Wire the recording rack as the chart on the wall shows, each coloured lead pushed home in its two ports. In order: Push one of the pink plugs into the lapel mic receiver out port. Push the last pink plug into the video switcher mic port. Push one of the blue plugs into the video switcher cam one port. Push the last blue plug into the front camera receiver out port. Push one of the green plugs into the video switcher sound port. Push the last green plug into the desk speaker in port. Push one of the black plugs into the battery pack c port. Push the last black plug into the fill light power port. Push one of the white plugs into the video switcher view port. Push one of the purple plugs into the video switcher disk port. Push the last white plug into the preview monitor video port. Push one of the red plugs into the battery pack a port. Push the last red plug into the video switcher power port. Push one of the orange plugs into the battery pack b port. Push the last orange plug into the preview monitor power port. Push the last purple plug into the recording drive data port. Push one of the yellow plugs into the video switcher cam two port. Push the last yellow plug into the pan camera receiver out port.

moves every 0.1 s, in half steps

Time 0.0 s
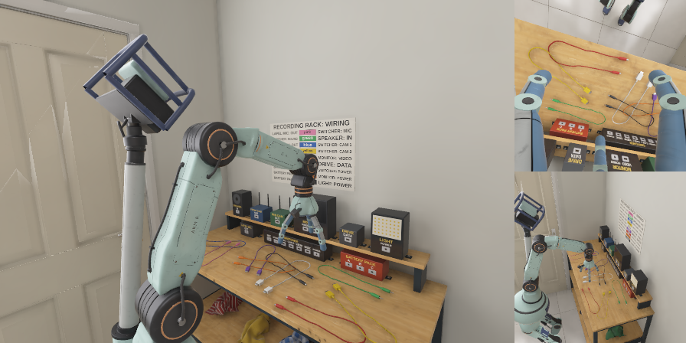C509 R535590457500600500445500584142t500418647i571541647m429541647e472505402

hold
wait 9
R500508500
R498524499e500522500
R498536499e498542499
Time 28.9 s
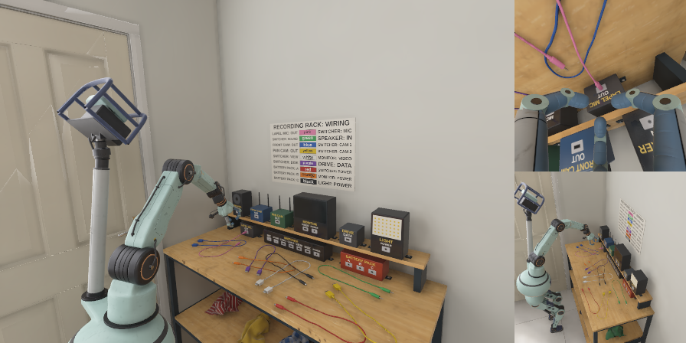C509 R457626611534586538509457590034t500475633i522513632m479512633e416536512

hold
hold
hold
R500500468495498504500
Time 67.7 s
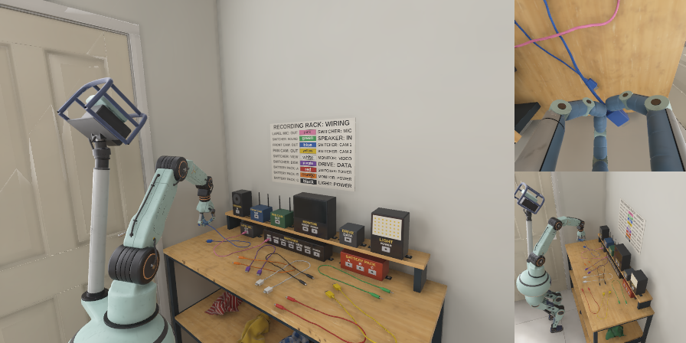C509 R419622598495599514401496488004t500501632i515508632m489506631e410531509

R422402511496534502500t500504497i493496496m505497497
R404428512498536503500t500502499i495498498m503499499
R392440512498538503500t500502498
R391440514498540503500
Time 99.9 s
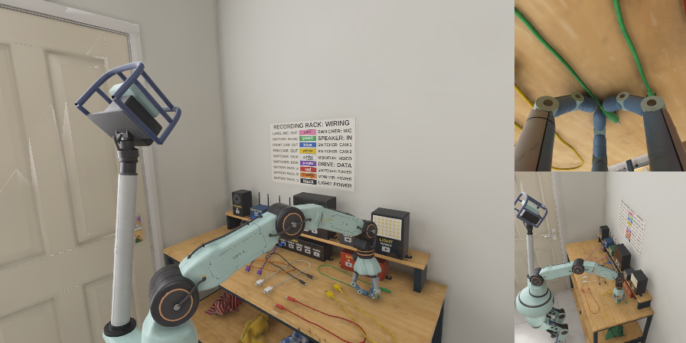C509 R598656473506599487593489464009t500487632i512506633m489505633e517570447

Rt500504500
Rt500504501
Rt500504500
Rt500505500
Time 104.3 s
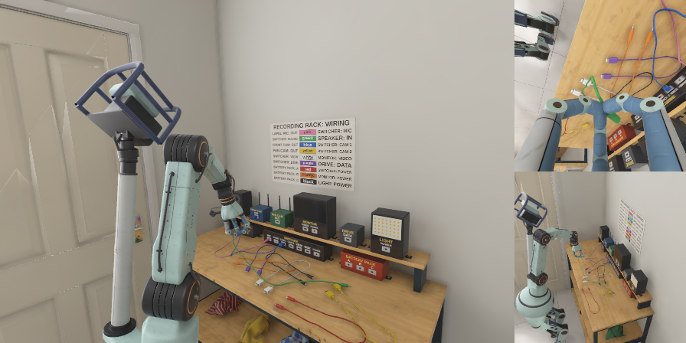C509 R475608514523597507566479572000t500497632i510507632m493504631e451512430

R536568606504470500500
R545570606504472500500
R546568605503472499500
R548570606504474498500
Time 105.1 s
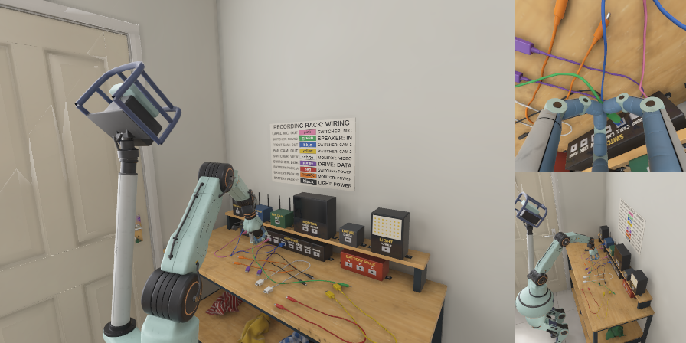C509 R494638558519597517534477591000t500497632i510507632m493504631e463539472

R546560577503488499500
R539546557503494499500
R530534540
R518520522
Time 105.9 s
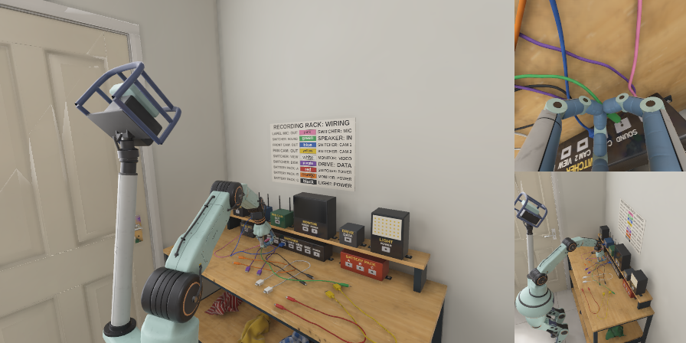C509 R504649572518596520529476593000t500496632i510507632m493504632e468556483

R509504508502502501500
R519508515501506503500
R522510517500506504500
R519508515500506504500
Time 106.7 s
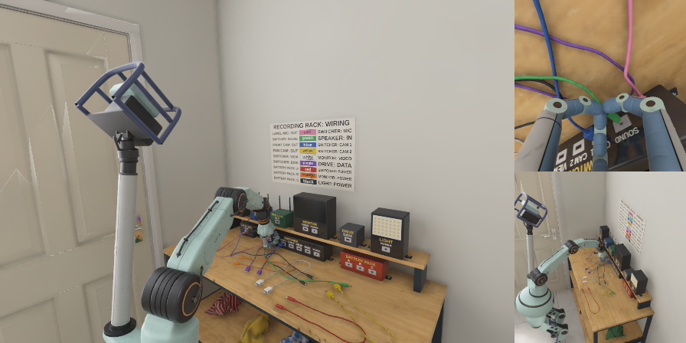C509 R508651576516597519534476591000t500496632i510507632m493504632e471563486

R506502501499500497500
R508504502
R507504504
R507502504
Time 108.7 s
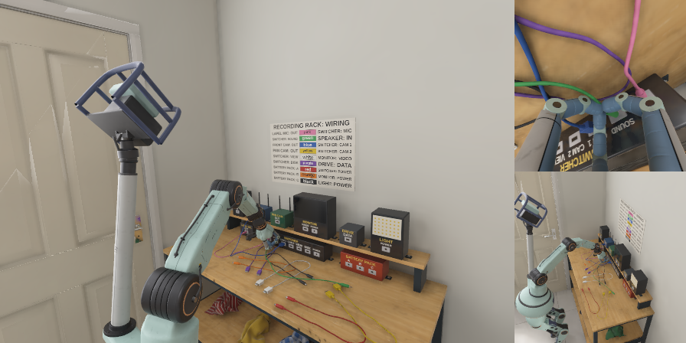C509 R511651578534587536527454584000t500496632i510506633m493503632e468555482

R508496509
R510498510
R513498514t500514490
R514498515
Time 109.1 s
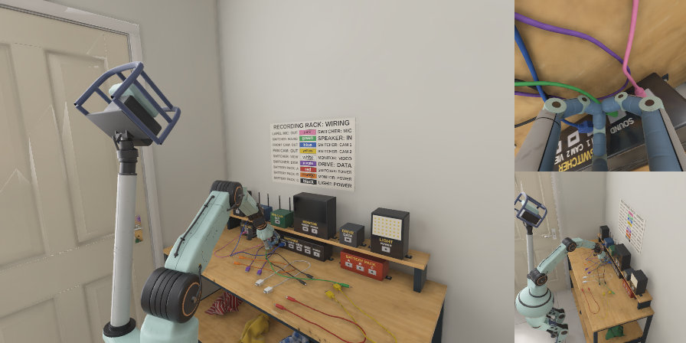C509 R512651579534587536527454585000t500495632i510505632m493503632e468556483

hold
hold
R505498503t500514490
R501498498t500506494i489495490m509496491
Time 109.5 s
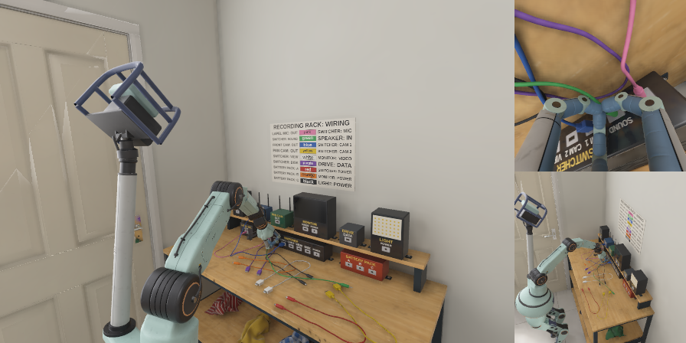C509 R512651579534587536527454585000t500495632i510505632m493503632e468556483

R499498497t500491500i501502497m496504498
R498498496t500482502i510507500m487509501
R496498495t500481503i511508501m486509502
R496496495t500483501i510507501
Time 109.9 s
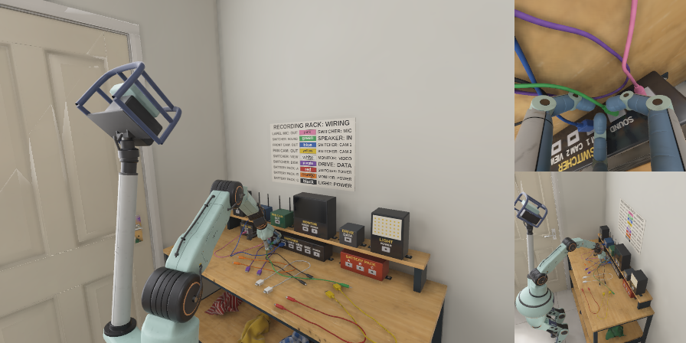C509 R512650579534587537527454584023t500480633i517510632m484509632e468555482

R496492495t500494500i505503501m495503501
R494486494t500499499i501500500
R489478496
R483470497
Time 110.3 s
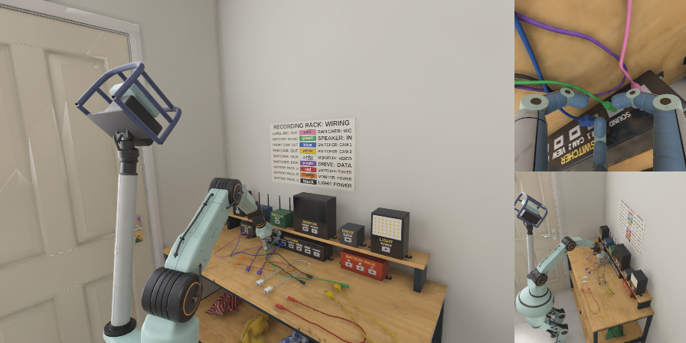C509 R510647578534587537527454584034t500474633i522513633m479512633e467552481

R482464499
R482464499
R487478499
hold
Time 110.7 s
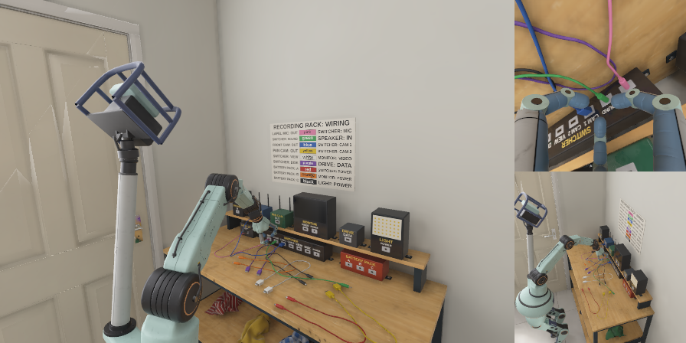C509 R507640577534587537527454584034t500475633i522512633m479512633e465548479

hold
hold
Rt500506500i496498500m505497500
hold
Rt500505500i496498500
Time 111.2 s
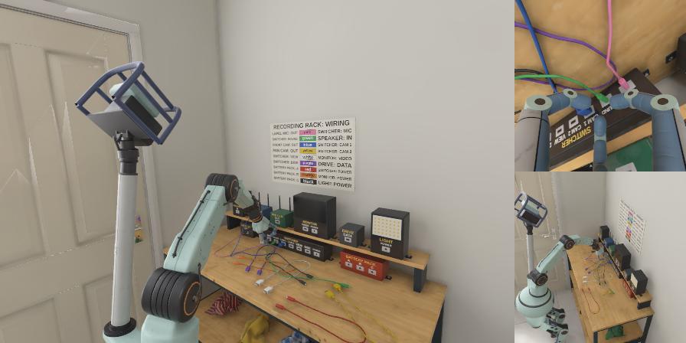C509 R506640577534587537527454584027t500479633i519511633m482510633e465548479

Rt500503500i496497500m505497500
Rt500503500i496497500m505497500
Rt500503500i496497500
Rt500504500i496498500m505497500
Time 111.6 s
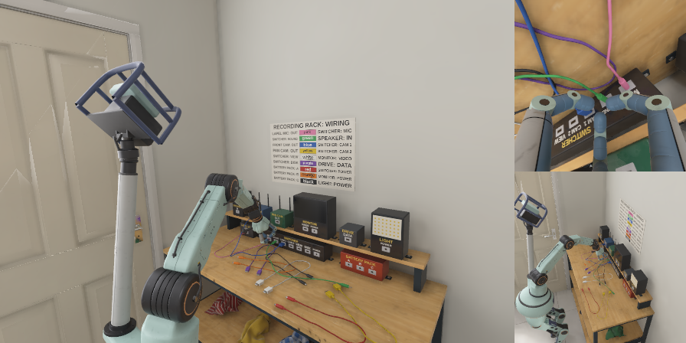C509 R507640577534587537527454584017t500483633i515508633m487507633e465548479

Rt500504500i495498500m505497500
Rt500504500i495498500m505497500
Rt500505500i496497500m505497500
Rt500505500i496497500m505497500
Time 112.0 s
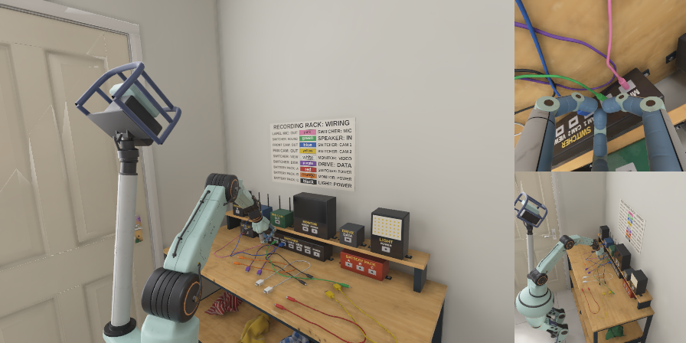C509 R507640577534587537527454584005t500488633i510506633m492504633e465548479

Rt500505500i496497500
Rt500505500i495498500
Rt500501499i498500499m502499498
R499500497t500503498i496498497m505497496
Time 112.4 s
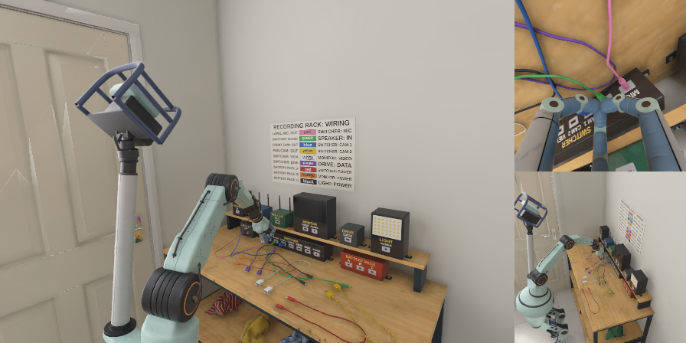C509 R506640577534587537527454584000t500491634i507504634m494503634e465548479

R493498492t500503497i496497496
R485496482
R471494470
R460490457
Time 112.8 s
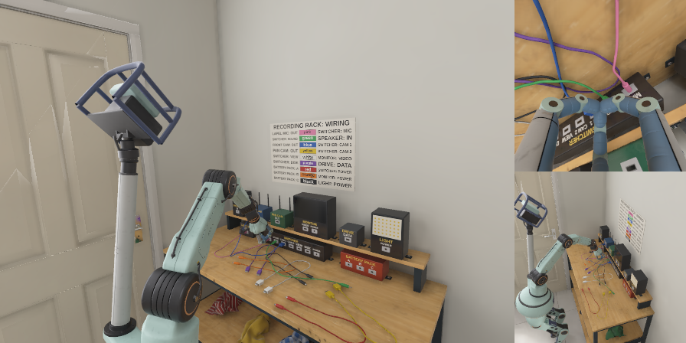C509 R502639572534587537527454584000t500492633i507503633m494503634e463544476

R445478439
R434468426
R432458425
R438452430m505498497
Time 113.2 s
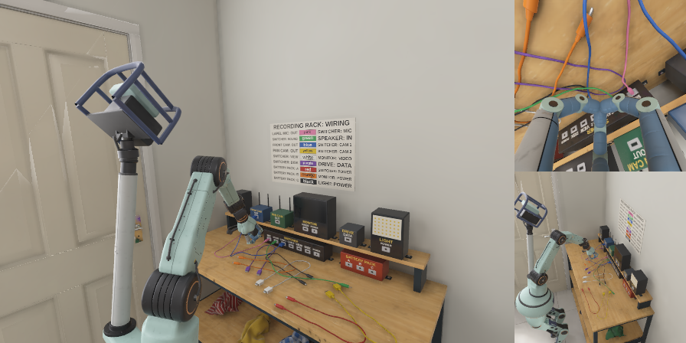C509 R488632557534586537527453584000t500492633i507503633m494503634e457530464

R449456444
R464464459
R481480480
hold
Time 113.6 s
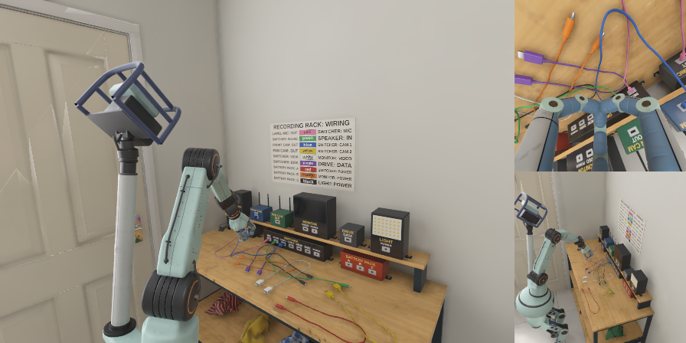C509 R481625549534586537527453584000t500492633i507503633m495503634e454523454

Rm504498497
hold
R505500496t500502499i497498498
R533500478499504502500t500497499i501501498m499501498
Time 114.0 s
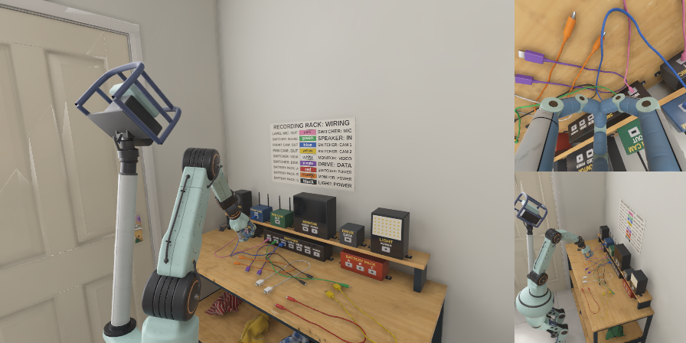C509 R483625549534587536528454584000t500492633i507503633m495503634e454523454

R565498459498510503500t500489500i509506499m490507499
R588498442495518504500t500483500i514509500m484510499
R598498434493528505500i513508501
R598500429492534507500
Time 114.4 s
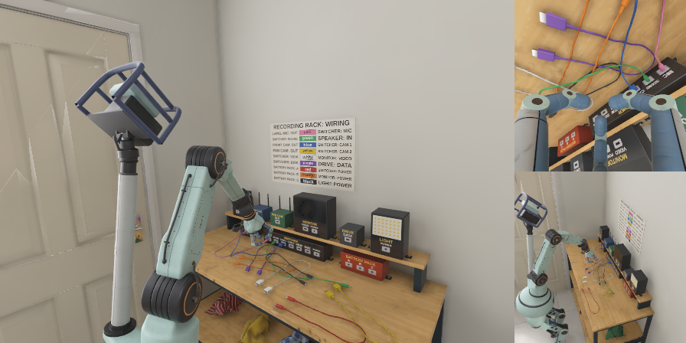C509 R502625535535589527543458580031t500475633i520511633m481512632e458521449

R598500429491538508500
R599498427490542510500
R598498425490544510500t500501500m500499500
R598500425491544511500t500501500m500499500
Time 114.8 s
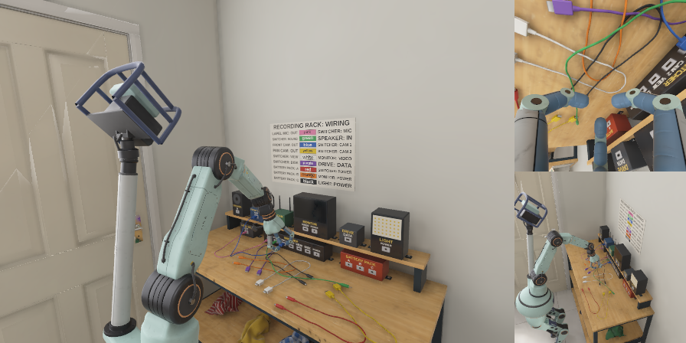C509 R524625518534594511569468565034t500475633i522513633m478513632e465521447

R597504426493544512500
R601508428495544513500
R603510432495544513500
R603516437497542514500
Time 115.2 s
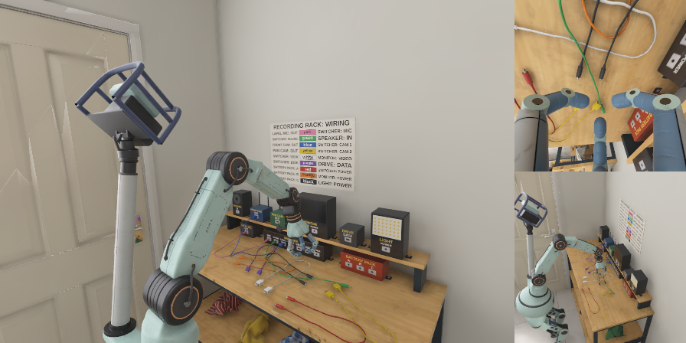C509 R546627502524597497590479538034t500475633i522513633m478512632e475526447

R607524441498540512500
R607532450499536511500
R605540456500534509500
R594548464501526507500
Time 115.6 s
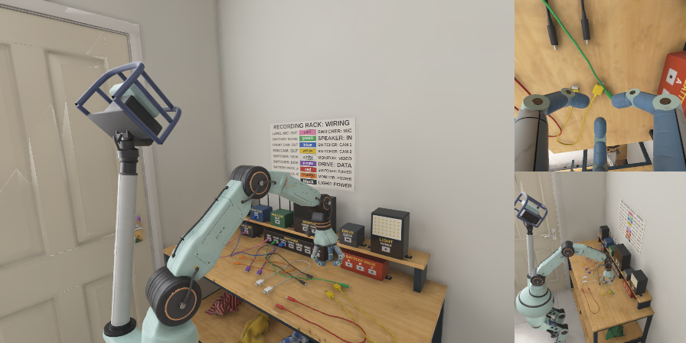C509 R568635491513599492598488513034t500475633i522513633m478512632e492538450

R576552472500518504500
R548550484
R523544492501502498500
R508524498
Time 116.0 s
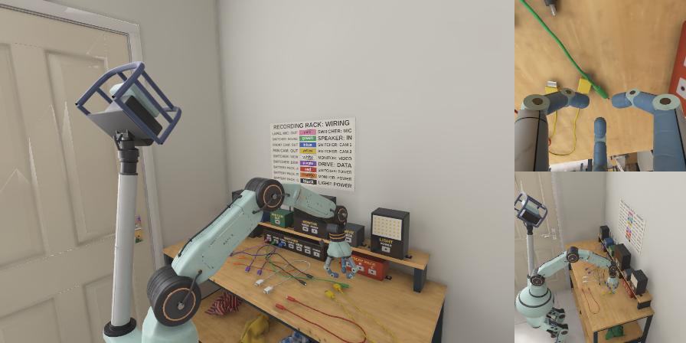C509 R577645488511599491599490507034t500475633i522513633m478512632e502549451

hold
R500500500
hold
R500500500500494500500i499500500
R500504500502466504500t500503499i496497498m504498499
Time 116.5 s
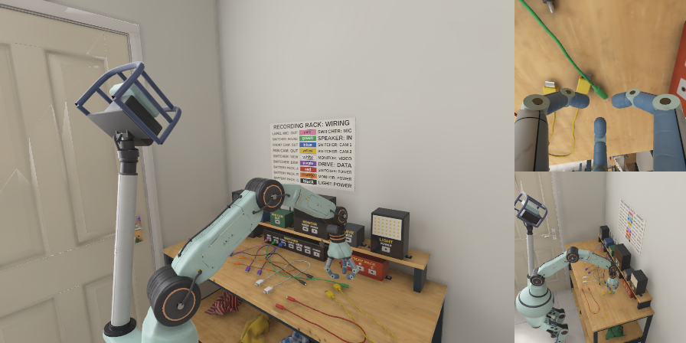C509 R578645488512599492599489509034t500475633i522513633m478512632e502549451

R503508499503436506500t500500499i499500500m501500500
R505510499502422508500t500504498i495497497m505497497
R505510499501420510500t500500501i501500501m499500501
R505508499501420510500t500500501i501500501
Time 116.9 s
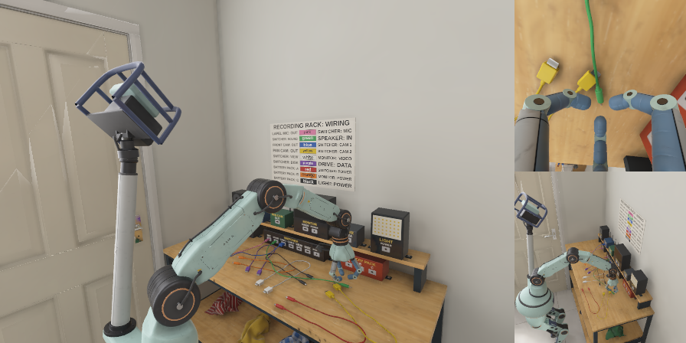C509 R578647488508600499581494559027t500478631i518511631m482511631e504550449

R505508499500420509500
R504508500498420508500
R504512500498426508500
R503524499499454506500
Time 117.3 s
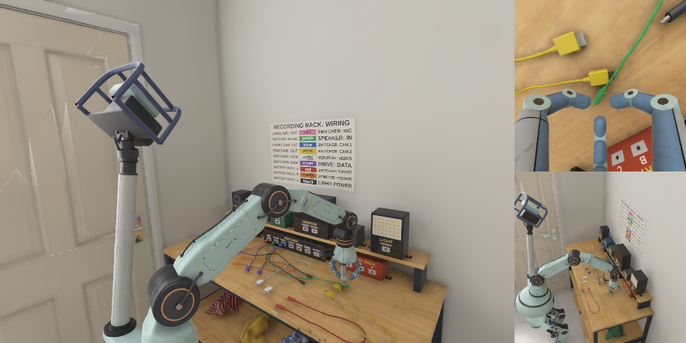C509 R579649487501600500534499594030t500477633i520511633m480511633e507554449

R502532501
R500530500
R500520500500500500500
R498516499
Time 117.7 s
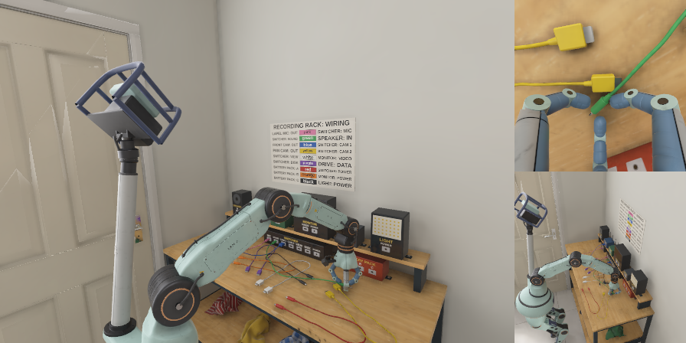C509 R579655487500600500527500596030t500477633i520511633m480511633e509557450

R500512500
R500508500
hold
hold
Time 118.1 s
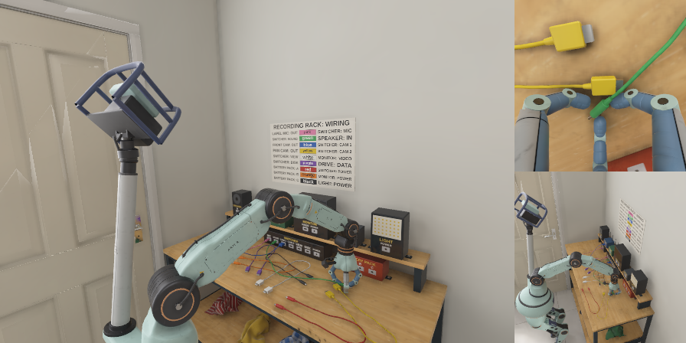C509 R579657487500600500527500596030t500477632i520511633m480511632e509558450

Rt500505500i496498500m504498500
hold
Ri496498500m504498500
Rt500503500i496498500m504498500
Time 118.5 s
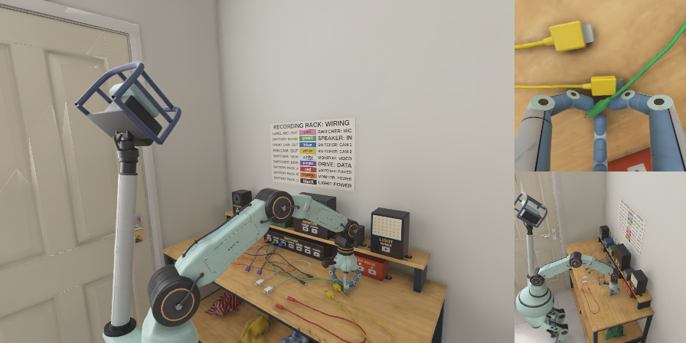C509 R579657487500600500527500596022t500482632i517509632m484509632e509558450

Rt500503500i496498500m504498500
Rt500503500i496498500m504498500
Rt500501500i500500501m504498500
Rt500498500i501500500m504498500
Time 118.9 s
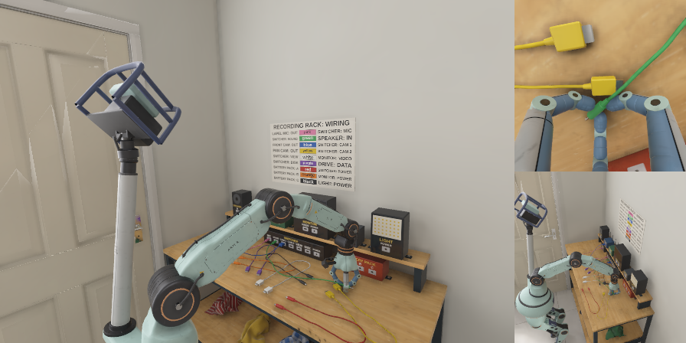C509 R579656487500600500527500596016t500483632i514508633m488507633e509558450

Rt500501499i498498499m501499499
Rt500504498i495497497m503498497
R502498504i494496497
R511490509t500504498m503498498
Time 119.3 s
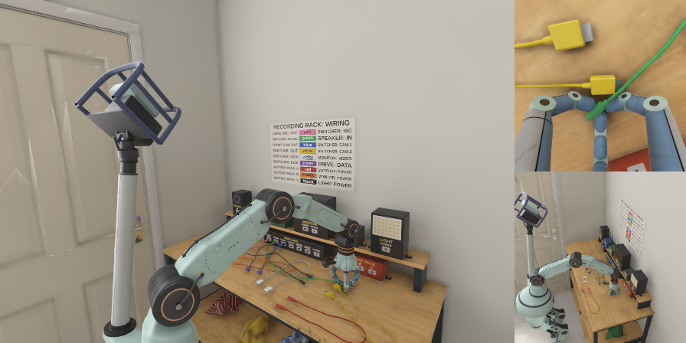C509 R580656488500600500527500596013t500484632i512508632m489507631e510558450

R522486517t500504498
R533492523t500503499i498497499m500499500
R533504523
R524512518
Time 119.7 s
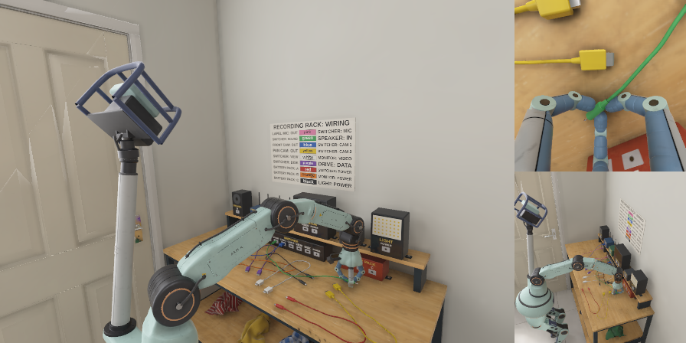C509 R586655492500600500527500596013t500484632i512508632m489507631e513566452

R513512510i498497498m500498500
R505506503
hold
hold
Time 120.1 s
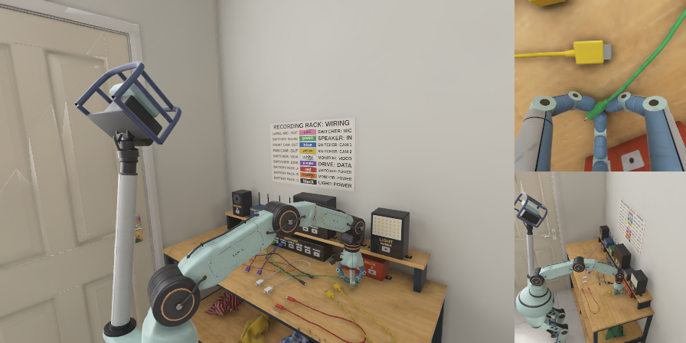C509 R587656493500600500527500596013t500484632i512508632m489507632e514570453

Rt500502499
Rt500501500i500499500m500499500
Rt500499500i501501500m499501500
Rt500497500i503502500m497502500
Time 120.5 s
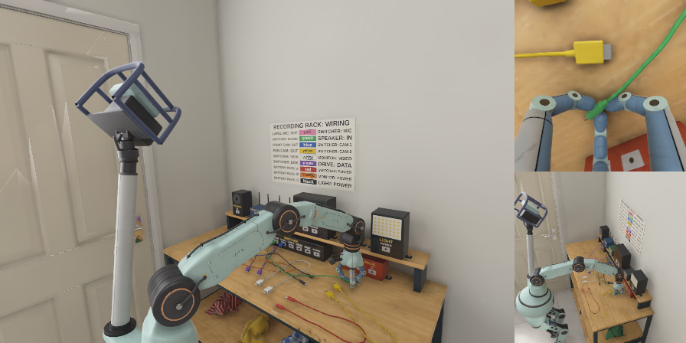C509 R587656493500600500527500596015t500483633i513509633m489507632e514570453

R500502500t500495500i505502500m495503500
Rt500490501i509504500m490505500
Rt500489501i507503500
Rt500491501m494503501
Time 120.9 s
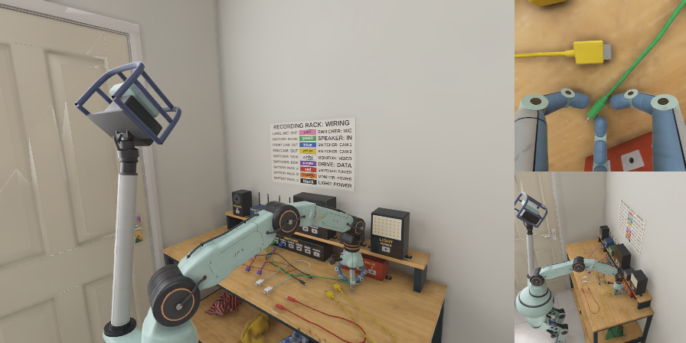C509 R587656493500600500527500596033t500474632i521512632m480512632e514570453

Rt500494500
hold
Rt500498500
Rt500501500
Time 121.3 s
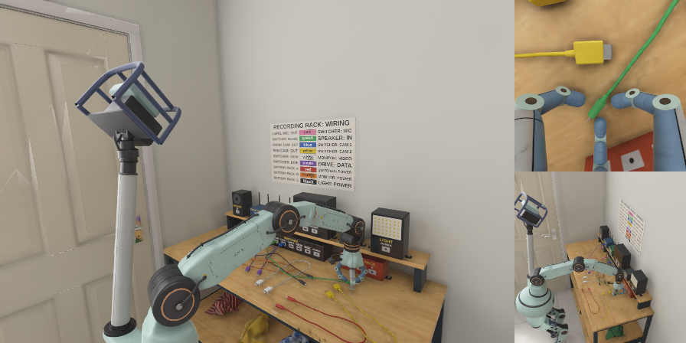C509 R587657493500600500527500596037t500470632i521512632m479512632e514570453

Rt500502500
hold
Rt500502500
Rt500502500i499499500m501499500
Rt500504499i496498498m504497498
Rt500505498i494497497m505497497
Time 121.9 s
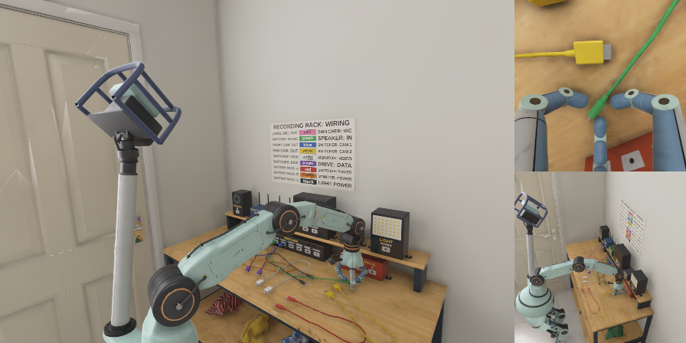C509 R587657493500600500527500596031t500474632i520511631m481511631e514570453

Rt500504499
Rt500500502i503502502m497502502
R502498501t500498502
hold
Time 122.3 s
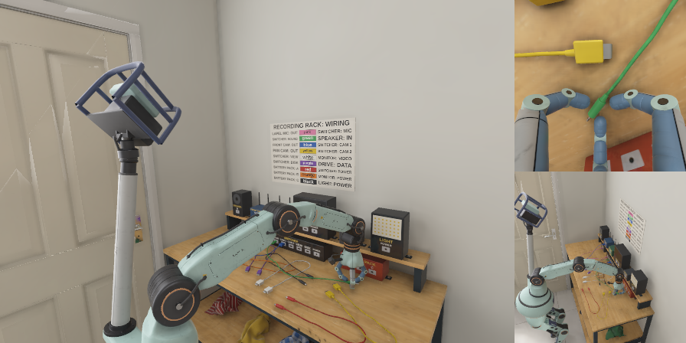C509 R587656493500600500527500596031t500475633i520512632m480512632e514570453

R500498500m498501501
R500494500
R500490500
R500480500
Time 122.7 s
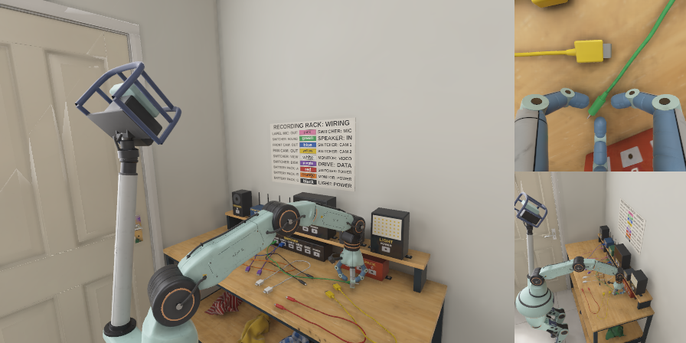C509 R587655493500600500527500596034t500475633i521513633m479512633e514570453

R500474500500504500500
R498474499500530496500
R499480497502558492500
R498484496502570492500
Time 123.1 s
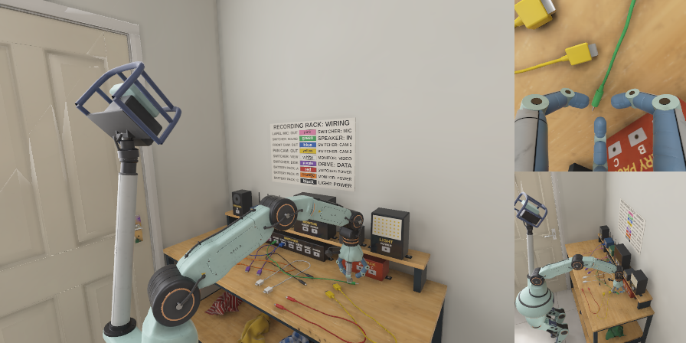C509 R587650493504600501554497584034t500475633i521513633m479512633e512564452

R499486495502572492500
R499486497500570491500
R499488497499572490500
R499486497499572490500
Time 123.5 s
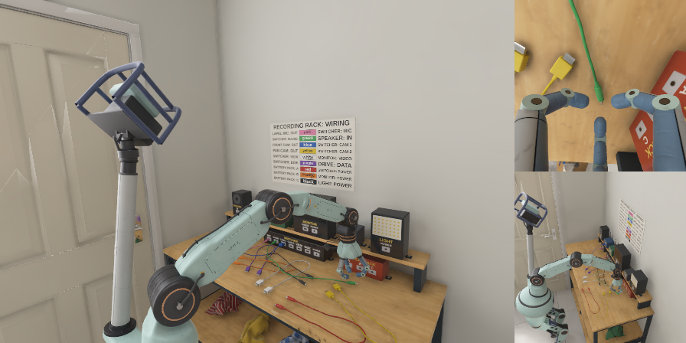C509 R587647492511599497589492544034t500475633i521513633m479512633e509559452

R499486497498566492500
R498488499499542495500
hold
hold
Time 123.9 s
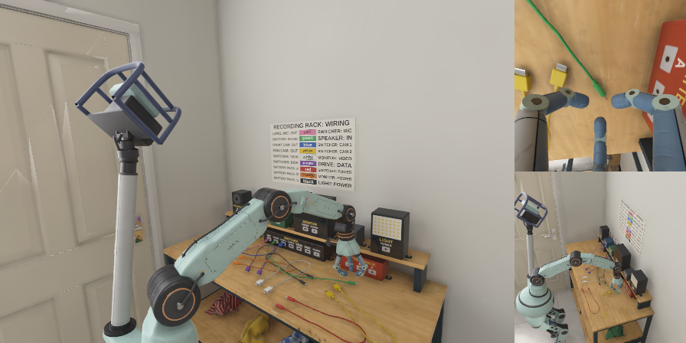C509 R587645492513599494597489520034t500475633i521513633m479512633e508558453

hold
R490512501500504500500t500502500i499499500m501500500
R477524503500510500500
R476532502500510500500
